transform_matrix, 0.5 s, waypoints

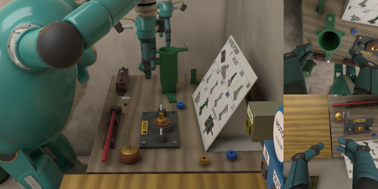R 379 -261 336, 1 1 -100, 0 100 1, 36, tips 0 -27 145, 12 26 146, -12 26 146. L 421 288 239, 0 1 -100, 15 -99 -1, 96, tips 0 57 146, 12 -56 146, -12 -56 147. Base. Camera 437 -1281 757, -7 90 -44, 100 6 -4
right matrix: -1.000 0.002 0.011 0.379 0.002 1.000 0.009 -0.261 -0.011 0.009 -1.000 0.336; gripper: 0.036; thumb: 0.000 -0.027 0.145; index: 0.012 0.026 0.146; middle: -0.012 0.026 0.146
left matrix: 0.988 0.153 0.002 0.421 0.153 -0.988 0.014 0.288 0.004 -0.013 -1.000 0.239; gripper: 0.096; thumb: 0.000 0.057 0.146; index: 0.012 -0.056 0.146; middle: -0.012 -0.056 0.147
base: 0.000 0.000 0.000

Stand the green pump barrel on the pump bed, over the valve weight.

right matrix: -1.000 0.002 0.011 0.379 0.002 1.000 0.008 -0.261 -0.011 0.008 -1.000 0.336; gripper: 0.037; index: 0.012 0.027 0.146; middle: -0.012 0.027 0.146
left matrix: 0.988 0.153 -0.001 0.422 0.153 -0.988 0.015 0.294 0.001 -0.015 -1.000 0.179; index: 0.012 -0.056 0.147; middle: -0.012 -0.057 0.147
